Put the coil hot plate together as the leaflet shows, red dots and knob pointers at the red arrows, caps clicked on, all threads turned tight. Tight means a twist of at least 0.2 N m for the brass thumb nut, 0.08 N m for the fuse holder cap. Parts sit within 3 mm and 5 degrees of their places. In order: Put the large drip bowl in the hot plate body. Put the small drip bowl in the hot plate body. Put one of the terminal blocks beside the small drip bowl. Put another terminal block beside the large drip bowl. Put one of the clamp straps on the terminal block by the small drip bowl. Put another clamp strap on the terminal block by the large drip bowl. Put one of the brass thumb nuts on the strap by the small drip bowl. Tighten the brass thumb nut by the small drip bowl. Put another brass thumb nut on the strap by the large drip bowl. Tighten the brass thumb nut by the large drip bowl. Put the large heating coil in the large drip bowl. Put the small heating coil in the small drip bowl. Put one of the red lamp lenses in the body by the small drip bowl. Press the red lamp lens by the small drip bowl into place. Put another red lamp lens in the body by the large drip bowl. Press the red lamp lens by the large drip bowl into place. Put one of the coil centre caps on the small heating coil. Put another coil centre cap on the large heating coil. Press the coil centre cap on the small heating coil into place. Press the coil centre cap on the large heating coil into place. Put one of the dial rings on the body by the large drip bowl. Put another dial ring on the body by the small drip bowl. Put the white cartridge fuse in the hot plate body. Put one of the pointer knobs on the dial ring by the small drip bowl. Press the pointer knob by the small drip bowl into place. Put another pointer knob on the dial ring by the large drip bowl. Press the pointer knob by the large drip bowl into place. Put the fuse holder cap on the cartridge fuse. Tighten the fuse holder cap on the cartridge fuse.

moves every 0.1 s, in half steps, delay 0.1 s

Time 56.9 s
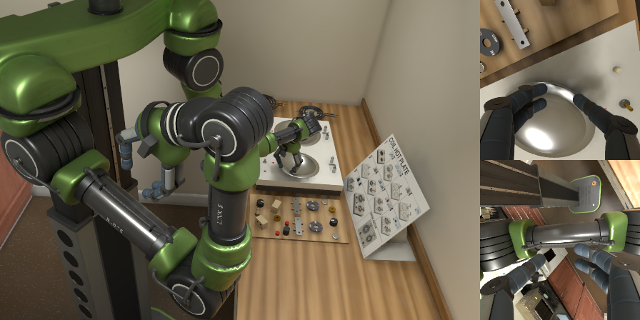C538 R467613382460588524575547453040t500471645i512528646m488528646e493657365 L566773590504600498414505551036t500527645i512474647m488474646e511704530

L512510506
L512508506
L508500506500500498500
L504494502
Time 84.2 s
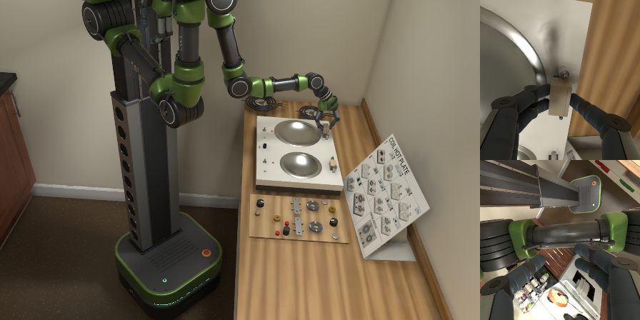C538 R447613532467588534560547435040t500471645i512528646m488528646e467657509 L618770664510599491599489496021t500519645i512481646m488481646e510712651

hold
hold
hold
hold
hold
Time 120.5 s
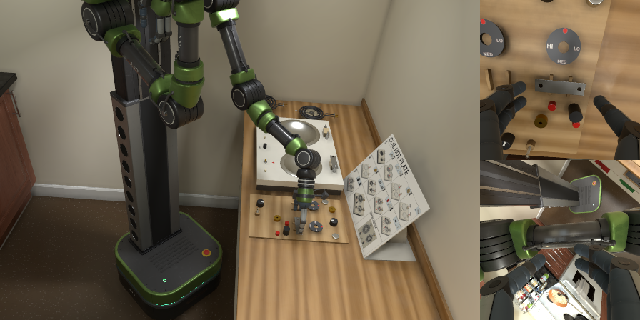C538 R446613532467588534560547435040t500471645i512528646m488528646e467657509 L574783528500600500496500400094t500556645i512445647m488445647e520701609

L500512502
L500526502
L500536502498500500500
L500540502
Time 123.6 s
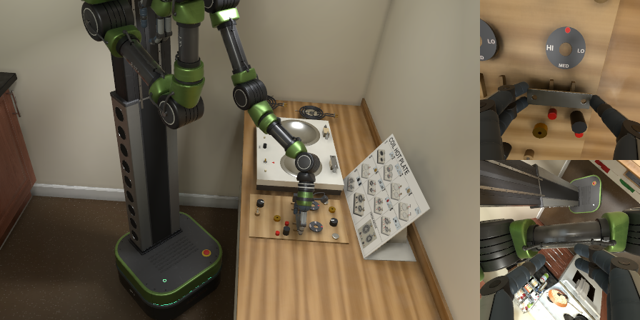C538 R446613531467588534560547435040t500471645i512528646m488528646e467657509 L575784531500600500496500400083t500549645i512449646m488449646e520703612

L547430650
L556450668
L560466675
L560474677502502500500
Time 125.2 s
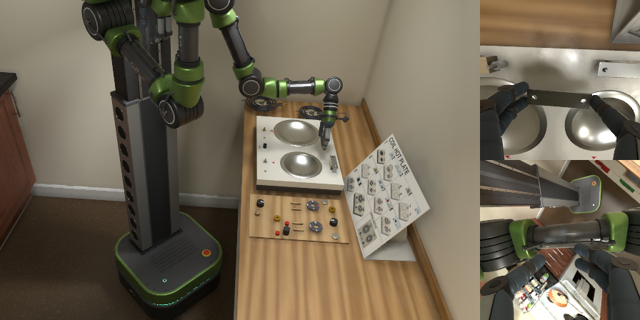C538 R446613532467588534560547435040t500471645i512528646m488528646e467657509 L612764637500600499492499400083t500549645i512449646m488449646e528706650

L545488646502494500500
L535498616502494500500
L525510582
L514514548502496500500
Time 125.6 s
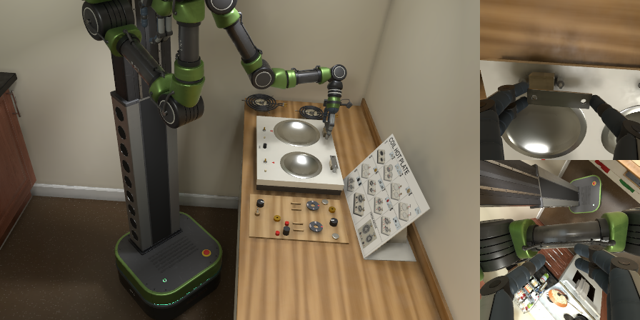C538 R447613532467588534560547435040t500471645i512528646m488528646e467657509 L619763659500600499495499400083t500549645i512449646m488449646e536701658

L504512522
L500504508
hold
hold
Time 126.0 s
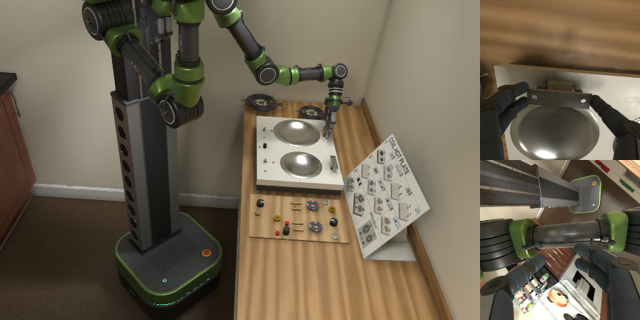C538 R446613532467588534560547435040t500471645i512528646m488528646e467657509 L621765663500600500496500400083t500549645i512449646m488449646e538700660

hold
hold
hold
L496498498
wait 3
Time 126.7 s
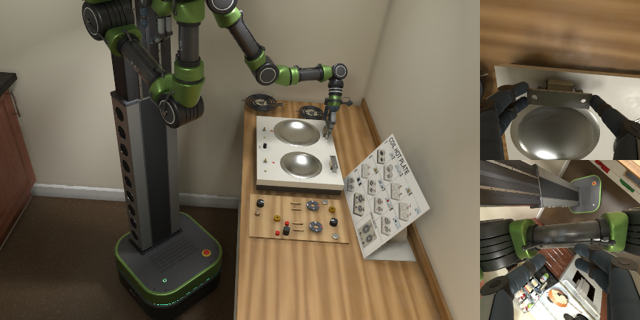C538 R446613532467588534560547435040t500471645i512528646m488528646e467657509 L621765663500600500496500400083t500549645i512449646m488449646e538700660

hold
L494502498500500504500
L492508498502500510500
L492510498502500510500
L494510498
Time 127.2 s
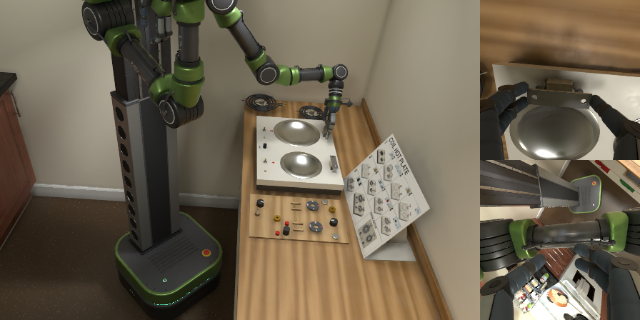C538 R446613532467588534560547435040t500471645i512528646m488528646e467657509 L620766663497600500496500400083t500549645i512449646m488449646e539699660

L496506498
hold
hold
L496498500
hold
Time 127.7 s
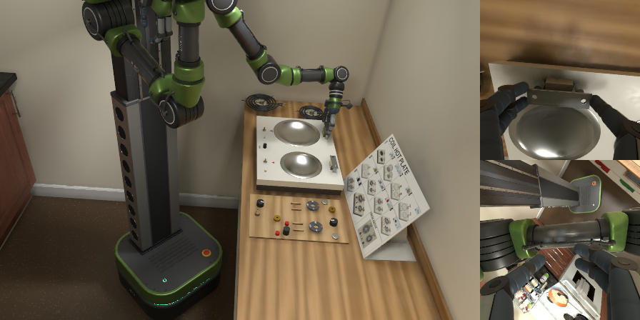C538 R446613532467588534560547435040t500471645i512528646m488528646e467657509 L620767663495600501496501400083t500549645i512449646m488449646e540698659

hold
L496500502500500502500
L496504502502500502500
L496506502
L498508500
L498510500
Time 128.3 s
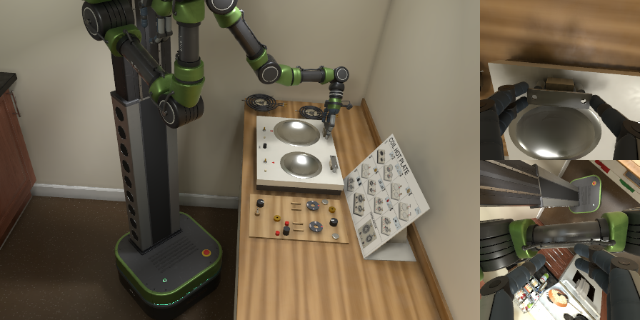C538 R447613532467588534560547435040t500471645i512528646m488528646e467657509 L619768663494600502496501400083t500549645i512449646m488449646e540698660

L496514500
L496516500
L496516500
L498512500
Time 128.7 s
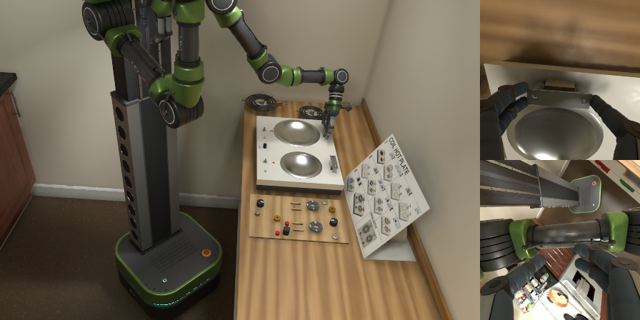C538 R446613532467588534560547435040t500471645i512528646m488528646e467657509 L619771663494600502496502400083t500549645i512449646m488449646e541698660

hold
L496502500
hold
hold
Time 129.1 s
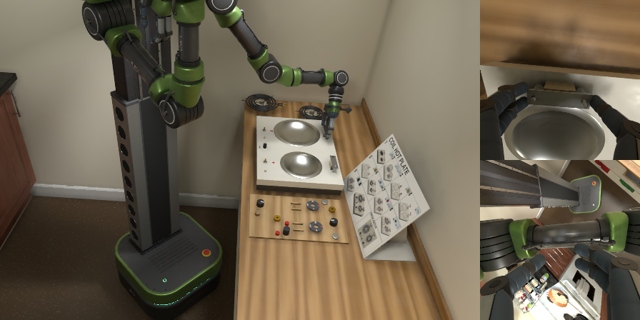C538 R446613532467588534560547435040t500471645i512528646m488528646e467657509 L620772663494600502496502400083t500549645i512449646m488449646e541697660

hold
Lt500491500i500508500m500508500
Lt500497500i500503500m500503500
Lt500501500i500499500m500499500
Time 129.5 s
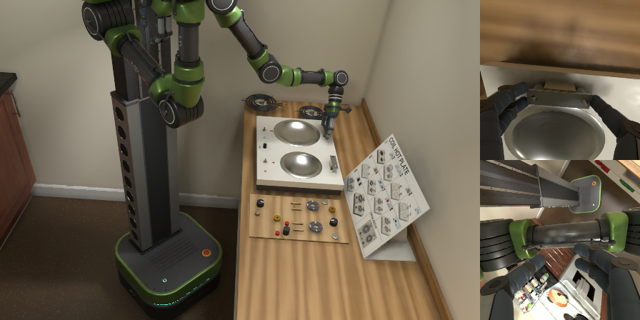C538 R446613532467588534560547435040t500471645i512528646m488528646e467657509 L619772663494600502496501400084t500550645i512449646m488449646e541697660

L498498500t500502500i500498500m500498500
Lt500503500i500497500m500497500
Lt500504500i500496500m500496500
Lt500505500i500497500m500497500
Lt500503500i500499500m500499500
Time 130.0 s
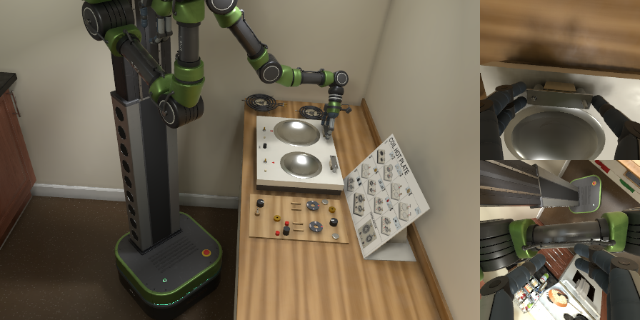C538 R446613532467588534560547435040t500471645i512528646m488528646e467657509 L619772663494600502496502400092t500554645i512445646m488445646e541697660

hold
L496492500
L496488500
L496482500
L496478500
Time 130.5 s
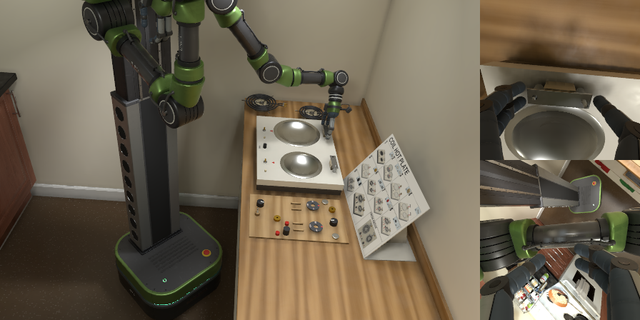C538 R446613532467588534560547435040t500471645i512528646m488528646e467657509 L619772663494600502496502400095t500556645i512445646m488445646e541697660

L492476490
L486474480
L478476466
L476480460
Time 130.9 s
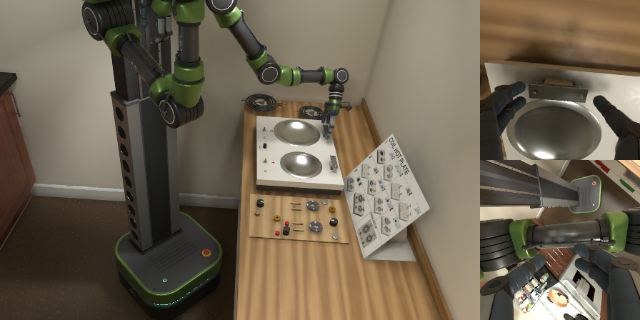C538 R446613532467588534560547435040t500471645i512528646m488528646e467657509 L619769662494600502496502400095t500556645i512445646m488445646e540699659

L480486468
L488492480
hold
L496498498
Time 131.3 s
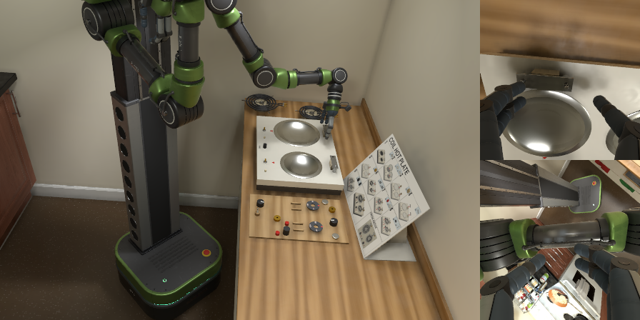C538 R446613532467588534560547435040t500471645i512528646m488528646e467657509 L616766657494600502496502400095t500556645i512445646m488445646e536702656

hold
hold
L488486484500502500500t500491500i500509500m500509500
L478476464t500487500i500513500m500513500
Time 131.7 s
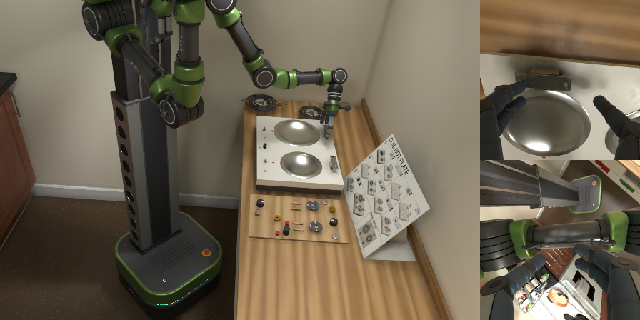C538 R447613532467588534560547435040t500471645i512528646m488528646e467657509 L616766657494600502496502400095t500556645i512445646m488445646e536702656

L459474428500504500500t500487500i500513500m500513500
L443478395500504498500t500487500i500513500m500512500
L427486367500504498500t500488500i500512500m500512500
L419492351t500488500i500512500m500512500
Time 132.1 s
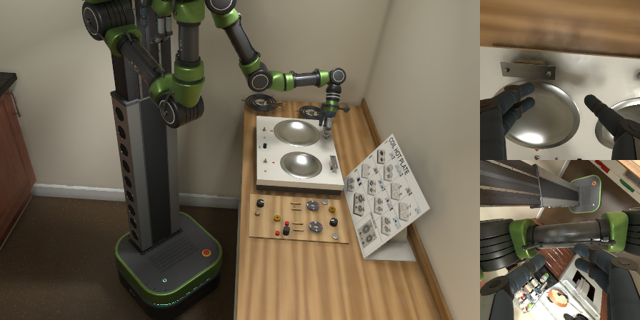C538 R446613532467588534560547435040t500471645i512528646m488528646e467657509 L610763645494600502494502400062t500539645i512461646m488461646e527707650

L415496343498502498500t500488500i500512500m500512500
L413498341498500498500t500498500i500501500m500501500
L413498341498498498500t500495499i500504499m500504499
L413498341498496498500t500499500i500501500m500501500
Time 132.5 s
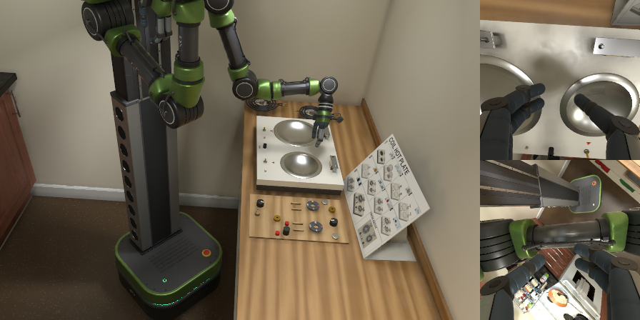C538 R446613532467588534560547435040t500471645i512528646m488528646e467657509 L597762620496600502493502400042t500529645i512471646m488470646e513711644

L413498339496496498500t500495500i500504500m500504500
L411498339496494498500t500498501i500502501m500502501
L411498339t500499500i500501500m500501500
L413498339498494498500t500494498i500505499m500505499
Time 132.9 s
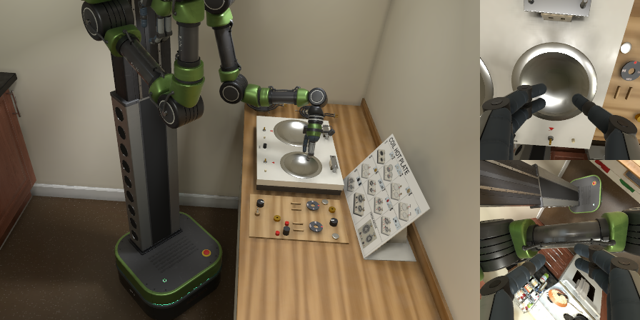C538 R446613532467588534560547435040t500471645i512528646m488528646e468657509 L584762595497600502496502400035t500525645i512474647m488473647e505713640

L413500341498496496500t500498500i500501500m500501500
L415502339498496496500t500495499i500503499m500504499
L415508341t500503501i500500501m500500501
L415516341496498498500
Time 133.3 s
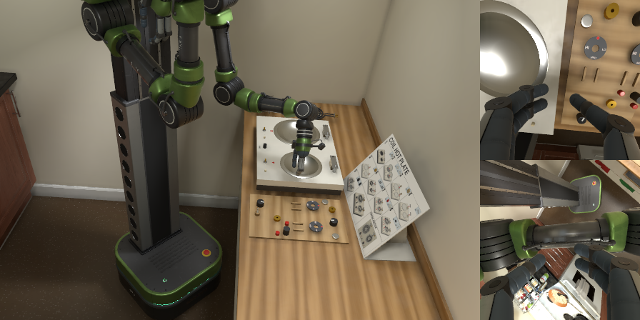C538 R446613532467588534560547435040t500471645i512528646m488528646e468657509 L571763569498600502498502400028t500521645i512476646m488476646e502713636

L417534349496500498500
L423552359496502498500
L439572387
L455582418
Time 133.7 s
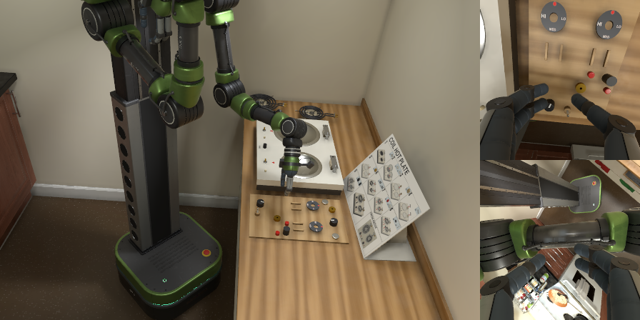C538 R446613532467588534560547435040t500471645i512528646m488528646e468657509 L559767547499600501499501400032t500525645i512476647m488476647e503712630

L472578452
L486564476
L494540492
hold
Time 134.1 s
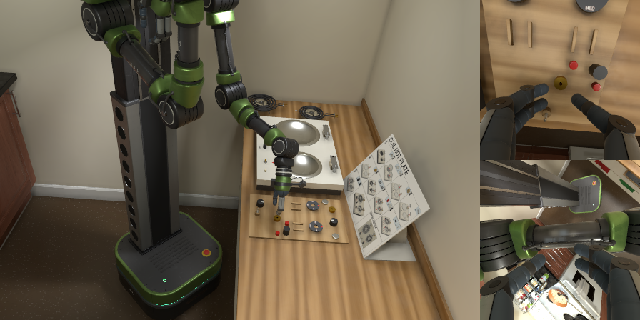C538 R446613531467588534560547435040t500471645i512528646m488528646e467657509 L554780536500600500498500400032t500525645i512476647m488476647e504711624

hold
L500502502
hold
hold
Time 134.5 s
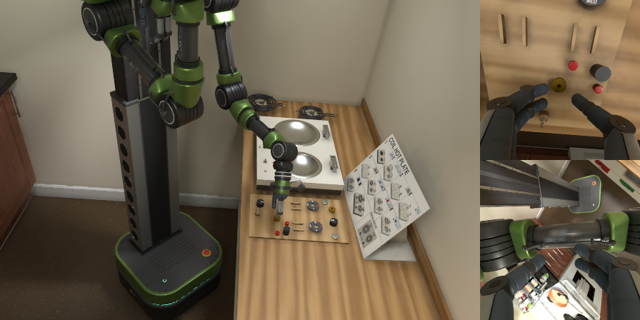C538 R446613532468588534560547435040t500471645i512528646m488528646e467657509 L553782536499600500498500400032t500525645i512476647m488476647e505711623

L502512502
L504526502500500498500
L504538502
L504540502
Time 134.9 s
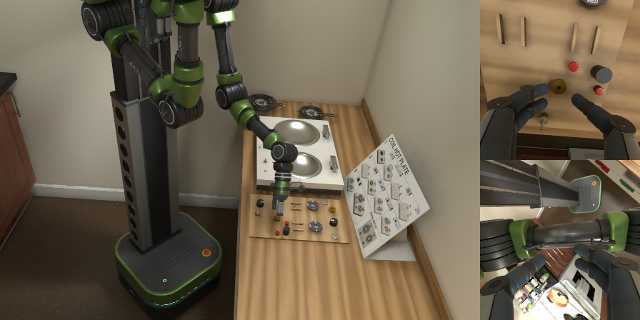C538 R446613532467588534560547435040t500471645i512528646m488528646e467657509 L554784536500600500498500400032t500525645i512476647m488476647e505710623

L502534502
L500526502
L498518502
hold
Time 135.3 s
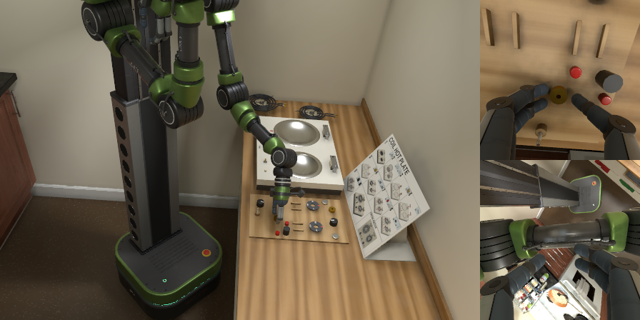C538 R446613532467588534560547435040t500471645i512528646m488528646e467657509 L554790536500600500498500400032t500525645i512476647m488476647e506710621

L498504500
hold
hold
hold
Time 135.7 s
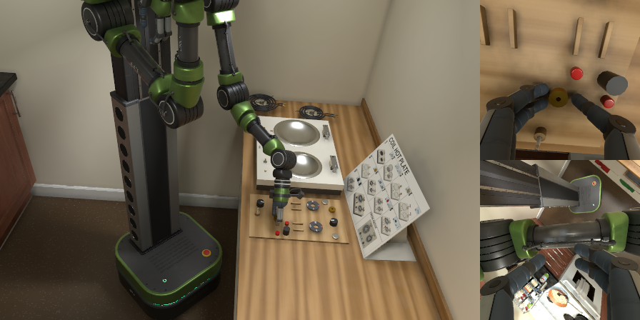C538 R446613532467588534560547435040t500471645i512528646m488528646e467657509 L554791536500600500498500400032t500525645i512476647m488476647e506710621

hold
hold
L500498504
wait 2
Lt500495500i500506500m500506500
hold
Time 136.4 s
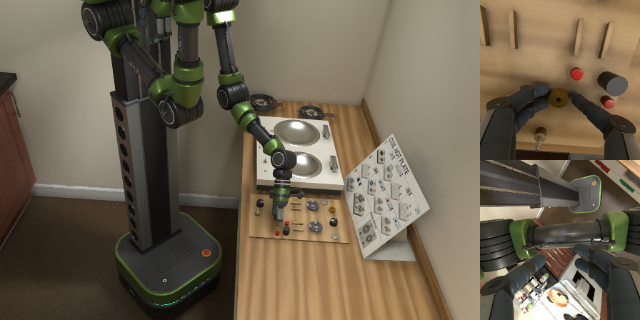C538 R446613532467588534560547435040t500471645i512528646m488528646e467657509 L555791536500600500498500400032t500525645i512476647m488476647e506710621

Lt500495500i500506500m500506500
Lt500495500i500506500m500506500
Lt500495500i500506500m500506500
Lt500499499i500501499m500502499
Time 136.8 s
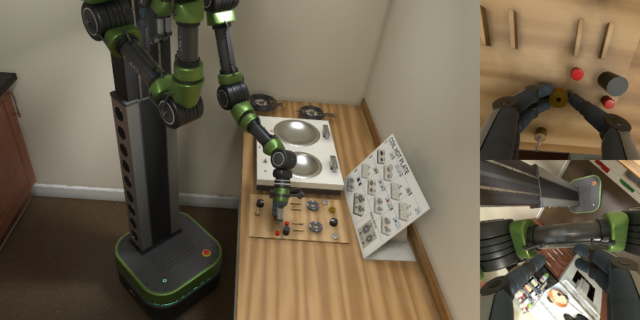C538 R446613532467588534560547435040t500471645i512528646m488528646e467657509 L555791536500600500498500400020t500519646i512483647m488482647e506710621

Lt500496498i500503498m500504498
L500500502t500492497i500505498m500506497
Lt500490497i500507498m500507497
Lt500491497
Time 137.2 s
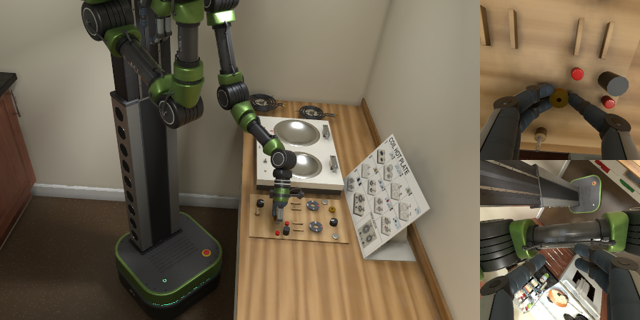C538 R446613532467588534560547435040t500471645i512528646m488528646e467657509 L555791536500600500498500400019t500519645i512484647m488483647e506710621

L498496502m500507498
L498492502t500493498i500505498
L504478508500498500500t500495498i500504498m500506498
L518460520500494500500
